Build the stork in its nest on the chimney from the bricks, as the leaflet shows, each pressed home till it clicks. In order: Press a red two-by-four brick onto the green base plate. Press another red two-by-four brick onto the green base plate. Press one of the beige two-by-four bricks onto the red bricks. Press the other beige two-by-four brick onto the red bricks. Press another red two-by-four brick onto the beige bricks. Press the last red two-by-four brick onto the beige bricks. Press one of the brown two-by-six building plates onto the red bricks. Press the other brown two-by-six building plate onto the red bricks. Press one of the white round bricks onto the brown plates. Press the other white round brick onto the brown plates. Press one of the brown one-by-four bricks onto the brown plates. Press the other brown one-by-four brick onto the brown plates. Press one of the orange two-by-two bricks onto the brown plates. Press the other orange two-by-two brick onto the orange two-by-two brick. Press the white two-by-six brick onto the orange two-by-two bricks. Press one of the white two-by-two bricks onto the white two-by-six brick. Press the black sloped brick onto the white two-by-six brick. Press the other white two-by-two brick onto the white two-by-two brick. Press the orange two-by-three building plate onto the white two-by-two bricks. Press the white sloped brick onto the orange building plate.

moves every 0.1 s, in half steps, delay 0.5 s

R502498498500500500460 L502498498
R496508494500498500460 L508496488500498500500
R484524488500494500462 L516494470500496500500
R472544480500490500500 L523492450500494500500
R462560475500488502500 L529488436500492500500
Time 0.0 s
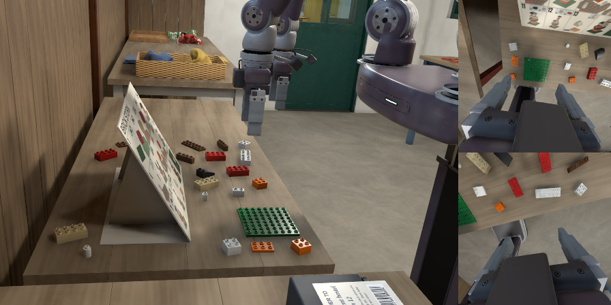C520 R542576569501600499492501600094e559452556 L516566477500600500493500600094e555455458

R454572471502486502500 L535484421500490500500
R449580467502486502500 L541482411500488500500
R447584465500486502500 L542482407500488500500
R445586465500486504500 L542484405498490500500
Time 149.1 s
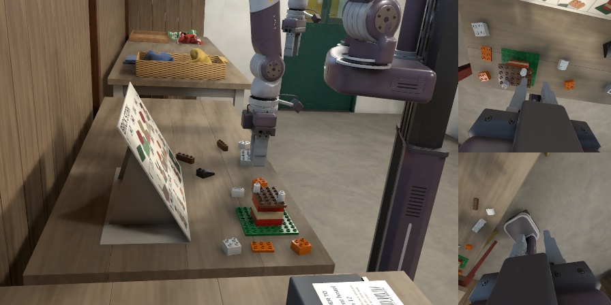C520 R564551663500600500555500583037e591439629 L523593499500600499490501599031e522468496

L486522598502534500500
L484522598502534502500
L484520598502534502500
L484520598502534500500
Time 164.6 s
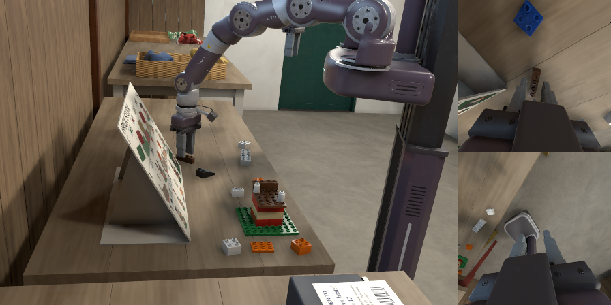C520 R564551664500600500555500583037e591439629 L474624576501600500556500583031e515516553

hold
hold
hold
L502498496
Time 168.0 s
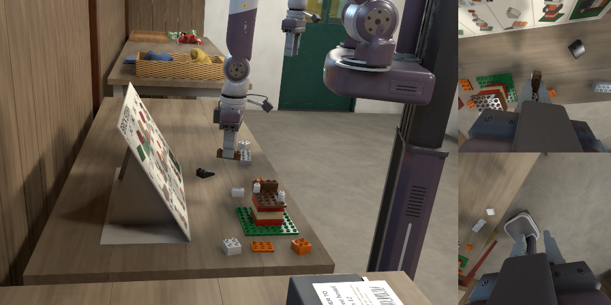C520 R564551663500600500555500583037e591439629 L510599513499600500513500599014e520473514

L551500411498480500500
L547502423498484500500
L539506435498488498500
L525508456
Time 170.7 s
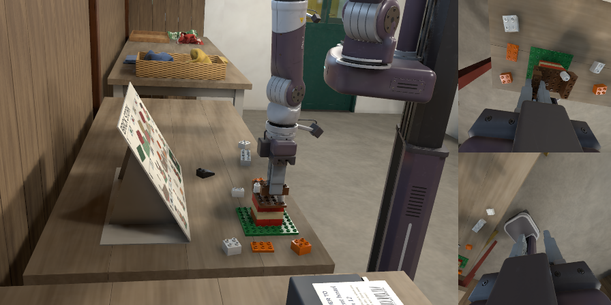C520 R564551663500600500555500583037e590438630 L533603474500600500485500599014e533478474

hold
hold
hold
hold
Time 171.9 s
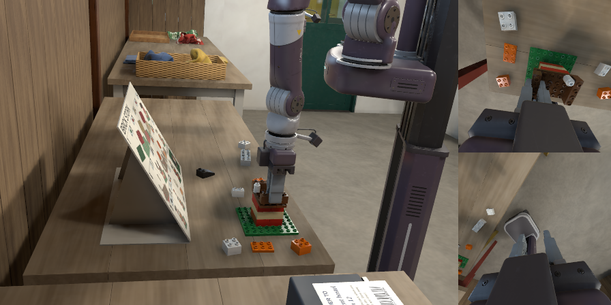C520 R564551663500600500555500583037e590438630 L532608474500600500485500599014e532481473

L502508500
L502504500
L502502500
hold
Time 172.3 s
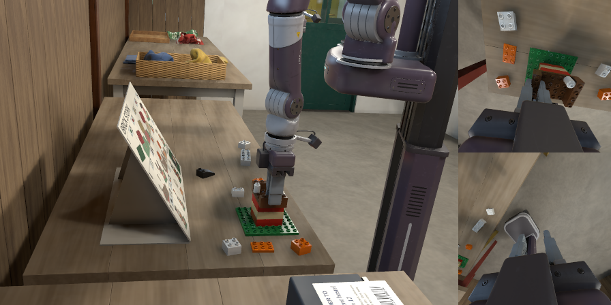C520 R564551663500600500555500583037e590438630 L532609474500600500485500599014e532482473

hold
L502502500500500502510
L502502500500500502509
L500500500
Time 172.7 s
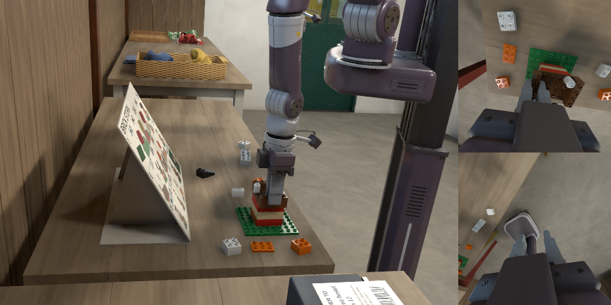C520 R564551663500600500555500583037e590438630 L532609474500600500485500599014e532482473

hold
hold
hold
L502480498500500500524
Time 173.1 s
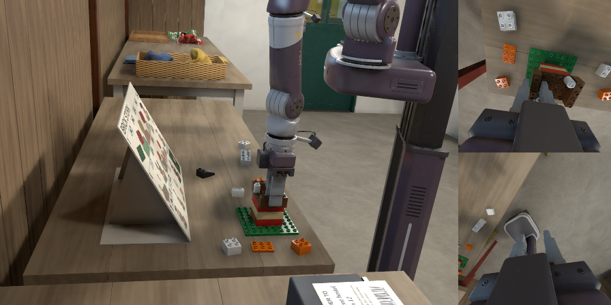C520 R564551663500600500555500583037e590438630 L533609474500600500485500599024e532482473

L504460496
L512444488
L522440476500498500500
L539470457500490500500
L553510441500480498500
L549546439500470498500
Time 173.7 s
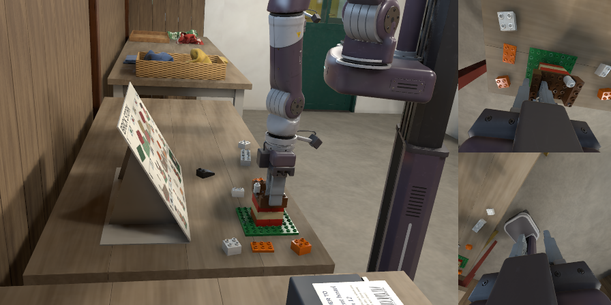C520 R564551663500600500555500583037e590438630 L533606474500600500485500599023e533478474

L541568449500466500500
L533570463500468500500
L526560474498474500500
L518542484498486500500
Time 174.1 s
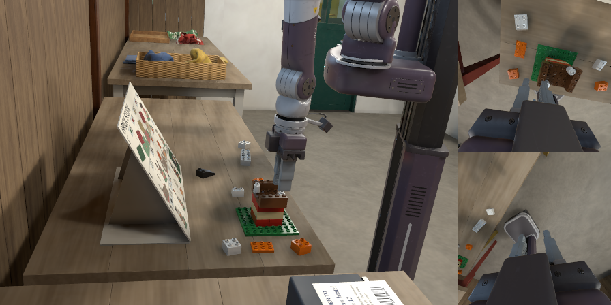C520 R564551664500600500555500583037e590438630 L537597468499600500482500598035e540471471

L510526492
L504512498
hold
hold
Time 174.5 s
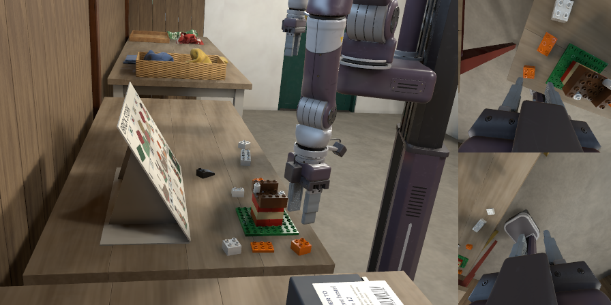C520 R564550663500600500555500583037e590438630 L547612456500600501458499591047e549486457

hold
hold
L500480500
L500456502
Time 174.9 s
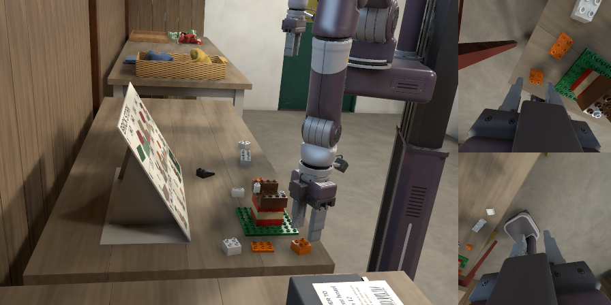C520 R564551663500600500555500583037e590438630 L549617454500600500454500589047e550490455

L498436506
L494422514
L483420534
L469428555
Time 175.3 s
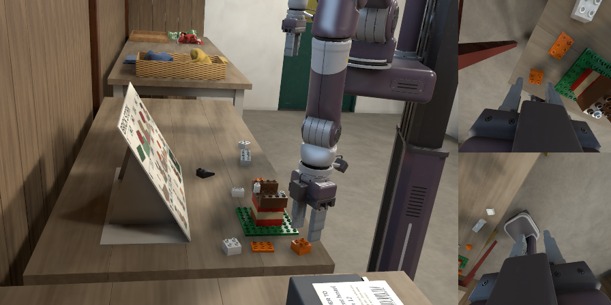C520 R564551663500600500555500583037e590438630 L549616454500600500454500589047e550489456

L459450575
L453476589502498500500
L454494595
L456506595502500500500
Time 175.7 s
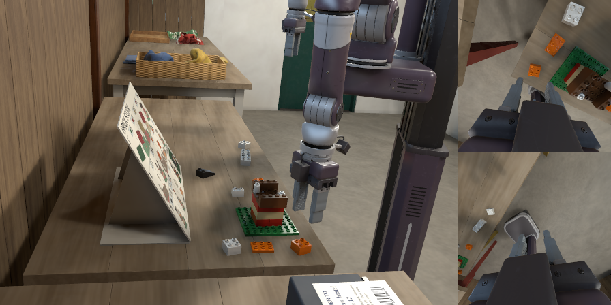C520 R564551663500600500555500583037e590438630 L547602456499600499454500589047e550473462

L464514599
L472522600
L482528598
L492534598
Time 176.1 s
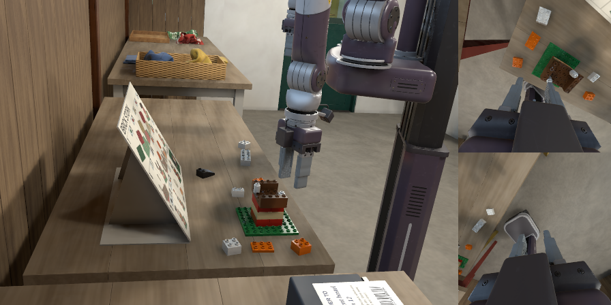C520 R564551663500600500555500583037e590438630 L538593473500600499453501588047e539466478

L500540600
L506544598
Re500502500 L510546596e472554604
L512546592
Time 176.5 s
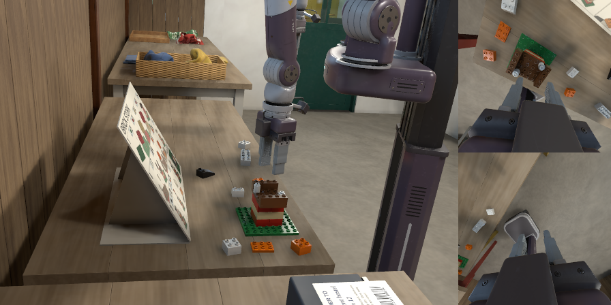C520 R564551663500600500555500583037e590438630 L531596492501600499453501588047e528469491

L511544580
L509538564
L507530544
L504520526
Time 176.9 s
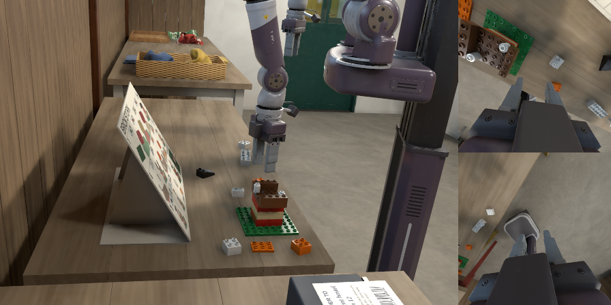C520 R564551663500600500555500583037e590438630 L530604513501600499453501588047e520479513

L502510510
hold
hold
hold
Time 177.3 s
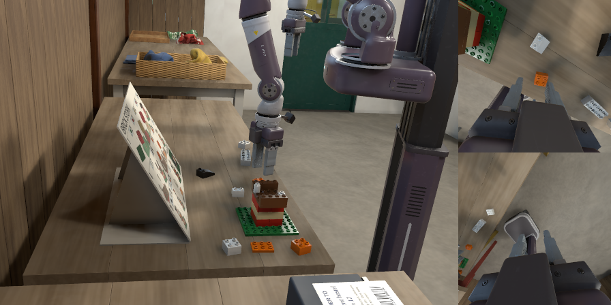C520 R564551664500600500555500583037e590438630 L532615532500600499453501589047e519490537

L502500500
hold
hold
hold
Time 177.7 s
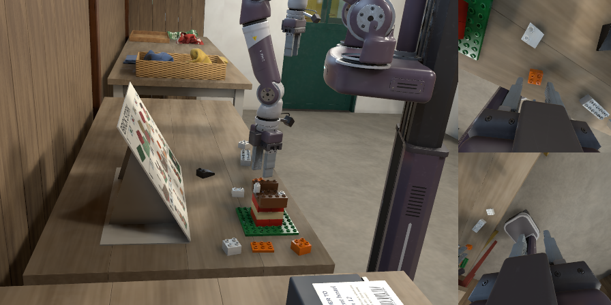C520 R564551664500600500555500583037e590438630 L532617534500600500453500589047e519492539

L500482488500502500513
L496464476500506500500
L491446464500510500500
L489434454500514500500
L487424448500514500500
L485418444500514500500
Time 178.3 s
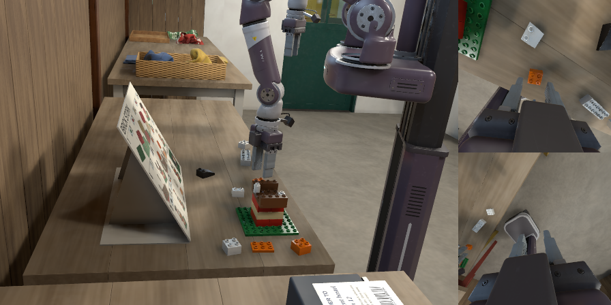C520 R564551664500600500555500583037e590438630 L532616534500600500454500589047e519490537

L485414442498514500500
L485412442498514500500
L487414442498514500500
L487414442498514498500
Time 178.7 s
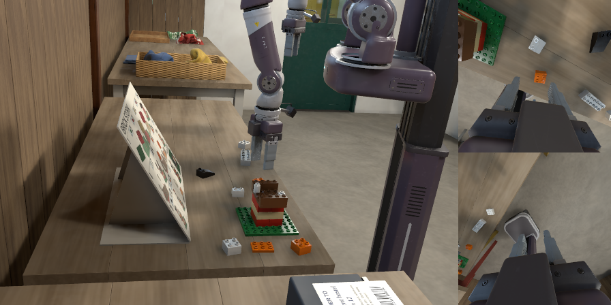C520 R564551664500600500555500583037e590438630 L530606527500600500460500592060e519480529

L485414444498514498500
L485414444500514498500
L485414440500514498500
L485414440500512500500
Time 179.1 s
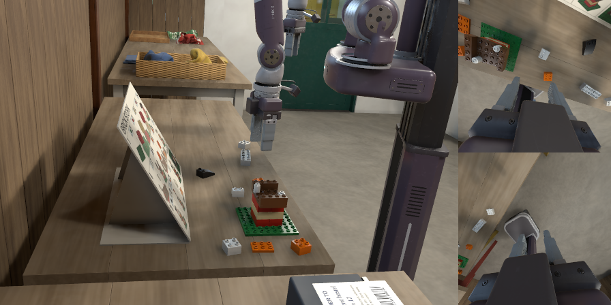C520 R564551663500600500555500583037e590438630 L526585513499600501471499596060e531456512

L487426446498510500500
L491440454498510498500
L493460468
L494478478
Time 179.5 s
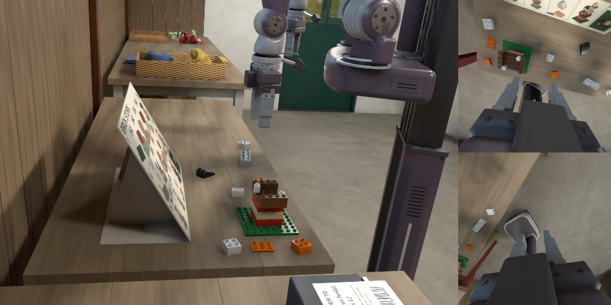C520 R564551663500600500555500583037e590438630 L523566501500600501482499598060e546442506

L496490488
hold
hold
hold
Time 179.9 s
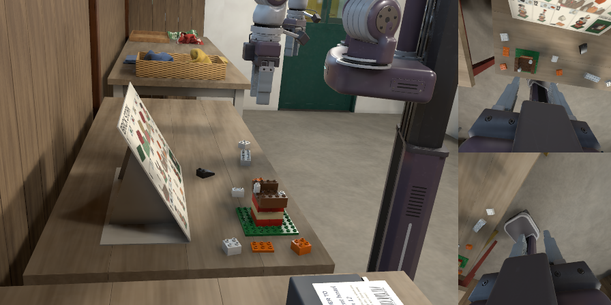C520 R564551663500600500555500583037e590438630 L521552491499600501489499599060e555436504

hold
L504514512500496500487
L508534524500492500500
L511550536500490500500
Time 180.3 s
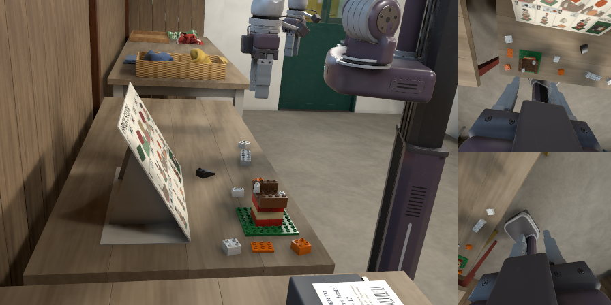C520 R564551663500600500555500583037e590438630 L520550489500600500489500599060e556435504

L513562546500488502500
L515572554500486502500
L517578556500486500500
L517580560502488500500
L517580560502488502500
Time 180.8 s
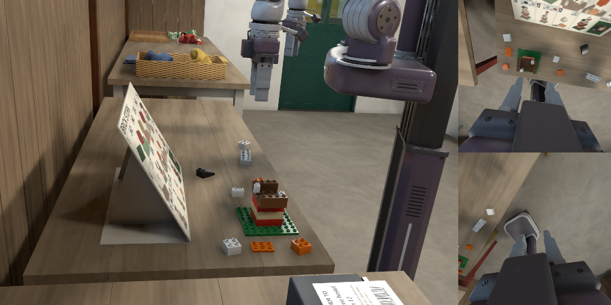C520 R564551663500600500555500583037e590438630 L521554491500600500486500599047e553437504

L519582560500486502500e435572539
L517580560500486502500e441578551
L515580560502486502500
L517582558502486502500
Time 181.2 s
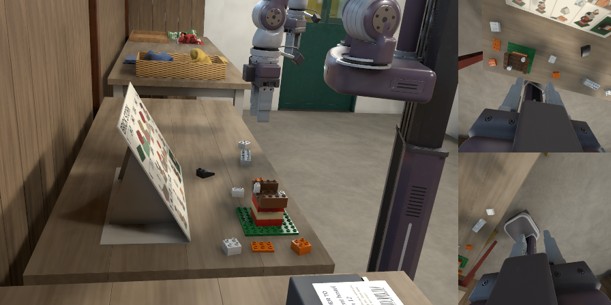C520 R564551663500600500555500583037e590438630 L524572504501600499475501597047e537449508

L517580558502486502500
L517580556502488502500
L515572548502490500500
L513560540502492500500
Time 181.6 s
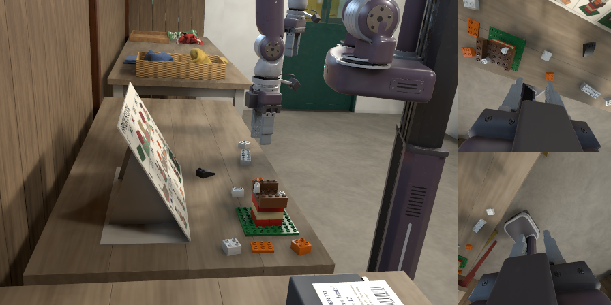C520 R564551663500600500555500583037e590438630 L527590517501600499465501594047e524466519

L510544526502494502500
L506528512502498502500
L502512504
hold
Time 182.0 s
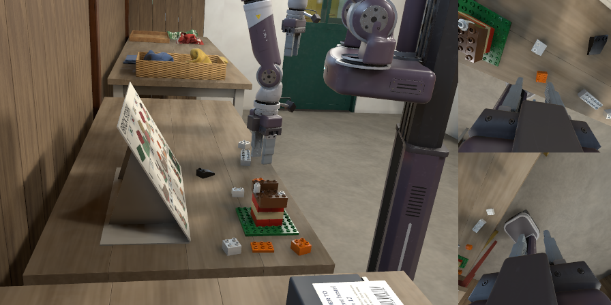C520 R564551663500600500555500583037e590438630 L530606528500600499457501590047e519480531

hold
hold
hold
L500514500
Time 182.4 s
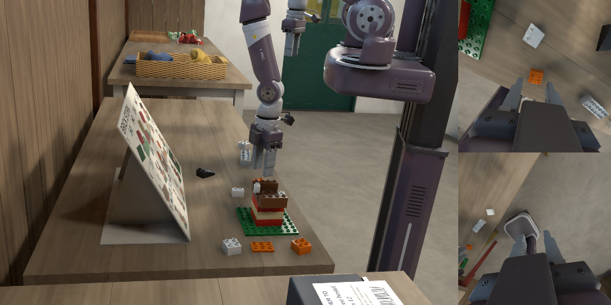C520 R564551664500600500555500583037e590438630 L532617534500600499453501588047e519492539

L498528498
L498534498
L500534498
L502524500
L502514500
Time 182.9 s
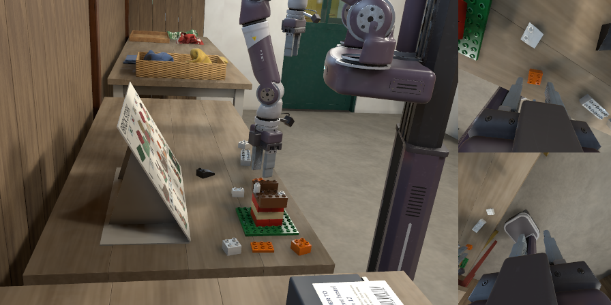C520 R564551664500600500555500583037e590438630 L531617534500600500454500589047e518493539

hold
hold
L500498498
hold
